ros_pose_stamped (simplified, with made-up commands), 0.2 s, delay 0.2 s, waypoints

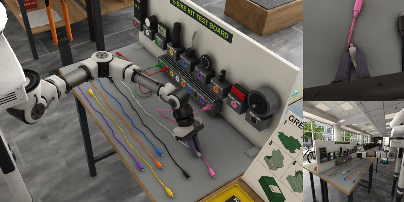R 744 -326 18, 9 -50 -86, -99 -17 0, 12. Base. Camera 141 -952 1036, 40 63 -67, 84 -54 0
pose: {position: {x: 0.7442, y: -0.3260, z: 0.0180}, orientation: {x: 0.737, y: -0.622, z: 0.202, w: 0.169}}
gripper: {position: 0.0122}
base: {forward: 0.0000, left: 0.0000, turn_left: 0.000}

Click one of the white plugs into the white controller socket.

pose: {position: {x: 0.7430, y: -0.3261, z: 0.0348}, orientation: {x: 0.742, y: -0.618, z: 0.197, w: 0.167}}
gripper: {position: 0.0001}
base: {forward: -0.0003, left: 0.0000, turn_left: 0.000}
